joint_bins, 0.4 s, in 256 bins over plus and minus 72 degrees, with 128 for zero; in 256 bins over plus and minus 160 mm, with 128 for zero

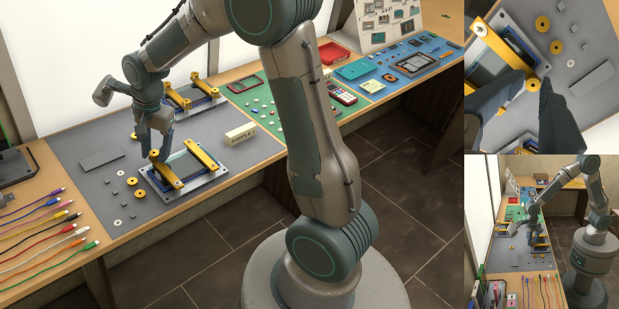R joints 13 22 113 2 42 67, 517 -108 58, 6 1 -100, 99 15 6, 31. Torso joints 38. Base. Camera 22 474 760, 30 -67 -68, -88 -47 6

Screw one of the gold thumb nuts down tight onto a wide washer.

128 128 127 132 133 35 88 128 128 128 128
